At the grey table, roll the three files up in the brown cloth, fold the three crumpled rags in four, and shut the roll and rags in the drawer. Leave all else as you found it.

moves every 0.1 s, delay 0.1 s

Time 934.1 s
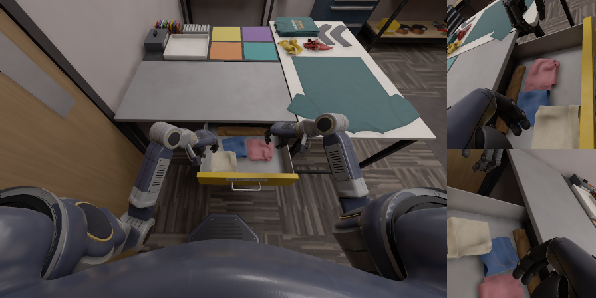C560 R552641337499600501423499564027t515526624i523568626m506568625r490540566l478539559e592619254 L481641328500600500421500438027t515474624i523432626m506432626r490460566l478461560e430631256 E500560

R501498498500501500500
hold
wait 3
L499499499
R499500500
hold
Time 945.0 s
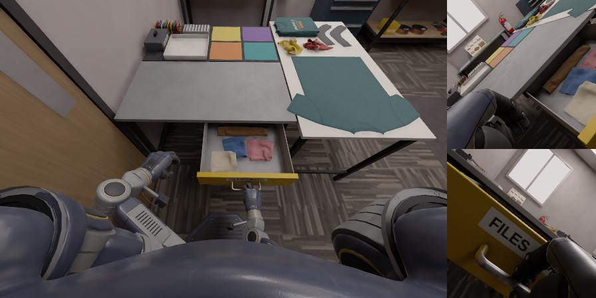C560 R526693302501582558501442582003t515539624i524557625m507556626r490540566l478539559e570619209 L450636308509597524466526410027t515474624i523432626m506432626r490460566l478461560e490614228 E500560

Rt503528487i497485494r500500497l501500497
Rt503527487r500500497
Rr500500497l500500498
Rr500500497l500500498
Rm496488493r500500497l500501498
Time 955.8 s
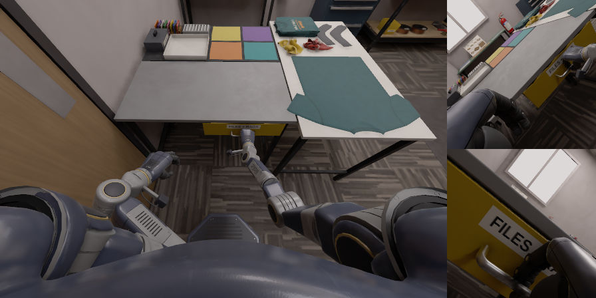C560 R528694385501582557501443582001t515537623i523554624m508552623r490542556l478542551e546629269 L450636308509597524466526410027t515474624i523432626m506432626r490460566l478461560e490614227 E500560

R500500497t500481501i501515502m500516502r500499503l500499503
Rt500489501m500513502r500498506l501498505
R500500498t500497500i500506500m498507501l500500503
R500500498r500500504l500500503
R500499497501500500500i500501500r500500502
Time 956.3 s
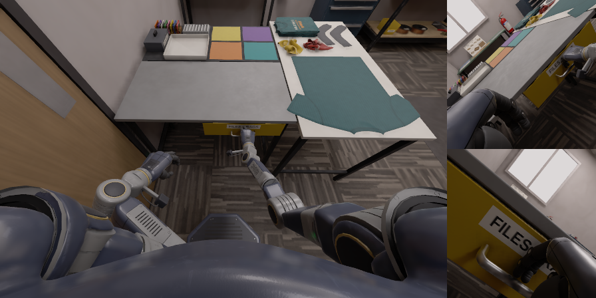C560 R528694384501582557501443582033t515522624i523570625m507570625r490540563l478540557e546629269 L450636308509597524466526410027t515474624i523432626m506432626r490460566l478461560e490614227 E500560

Rr500500502l501500502
hold
Rr500500501
Rr500500501l500499501
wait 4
R499498499
hold
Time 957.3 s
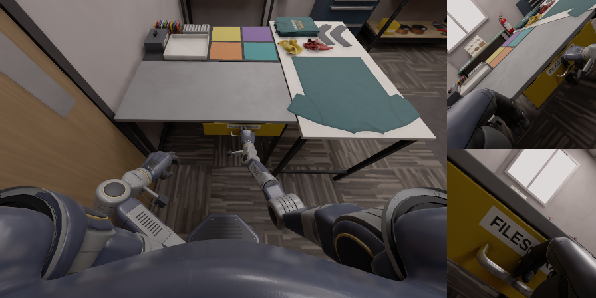C560 R528694384501582557501443582034t516522624i524571625m507571625r490540566l478539560e546629268 L450636308509597524466526410027t515474624i523432626m506432626r490460566l478461560e490614228 E500560

R500499499
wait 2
R500498499
R500497498
R499495496
R499493494
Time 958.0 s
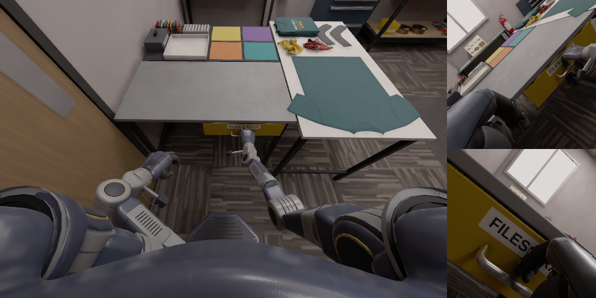C560 R528693384501582558501442582034t516522624i524571625m507571625r490540566l478539560e546629267 L450636308509597524466526410027t515474624i523432626m506432626r490460566l478461560e490614227 E500560

R500491493
R500489492
R500489492
R500488492
R499489492
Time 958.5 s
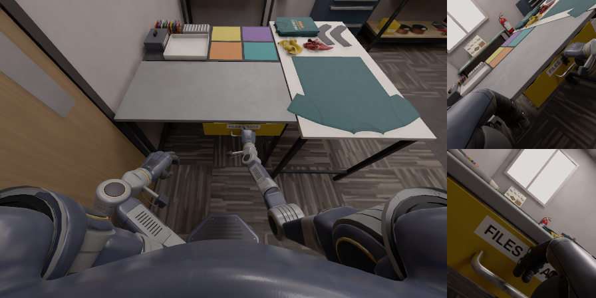C560 R527689380501582557501442582034t516522624i524571625m507571625r490540566l478539560e545631260 L450636308509597524466526410027t515474624i523432626m506432626r490460566l478461560e490614228 E500560

R500489491
R501488490
R502488487499499500500
R504487484498498500500
R505486481498498500500
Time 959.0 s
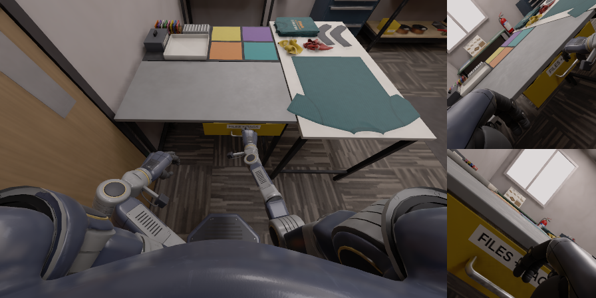C560 R528683375501582557500443582034t516522624i524571625m507571625r490540566l478539560e545632252 L450636308509597524466526410027t515474624i523432626m506432626r490460566l478461560e490614228 E500560

R506486479499497500500
R507486478498497500500
R507486478498497500500
R506486477498497500500
R506486477498497499500
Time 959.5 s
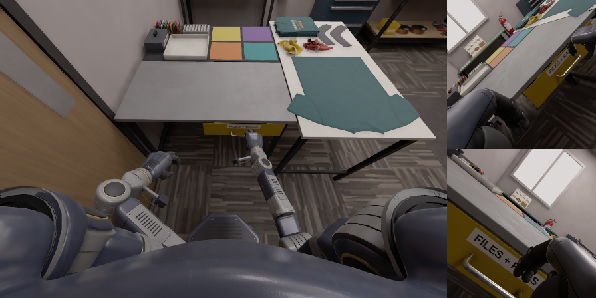C560 R531675364498584554496446584034t516522624i524571625m507571625r490540566l478539560e552632239 L450636308509597524466526410027t515474624i523432626m506432626r490460566l478461560e490614228 E500560

R507486477497496499500
R506487477497496500500
R506486477498497500500e528492484
R507486477498497500500e532490486
R507485478498497500500e533488488
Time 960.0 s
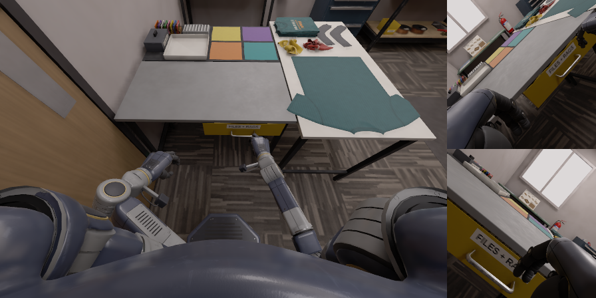C560 R535667351495586550491450586034t516522624i524571625m507571625r490540566l478539560e564629229 L450636308509597524466526410027t515474624i523432626m506432626r490460566l478461560e490614228 E500560

R506487480498497500500e531488490
R505489482e528488493
R504492486499498500500
R502494491
R501497495
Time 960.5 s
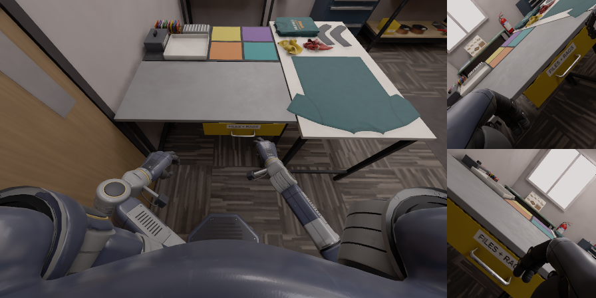C560 R538661341493588547486452587034t516522624i524571625m507571625r490540566l478539560e579623224 L450636308509597524466526410027t515474624i523432626m506432626r490460566l478461560e489614228 E500560

hold
R499499499
hold
hold
hold
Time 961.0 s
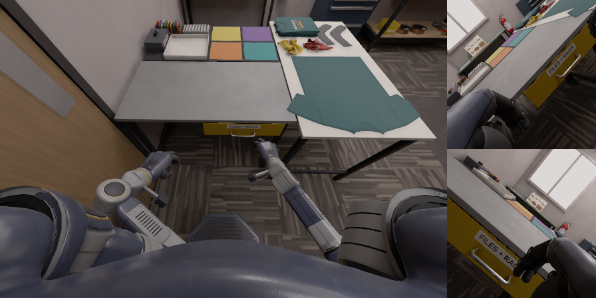C560 R538660339492588547486453587034t516522624i524571625m507571625r490540566l478539560e580622223 L450636308509597524466526410027t515474624i523432626m506432626r490460566l478461560e490614228 E500560

hold
hold
hold
hold
hold
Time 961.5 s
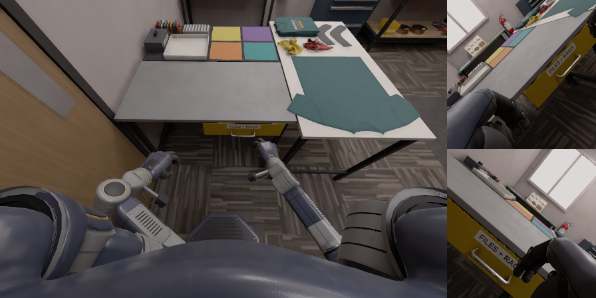C560 R538660339492588547486453587034t516522624i524571625m507571625r490540566l478539560e580622223 L450636308509597524466526410027t515474624i523432626m506432626r490460566l478461560e490614228 E500560

done
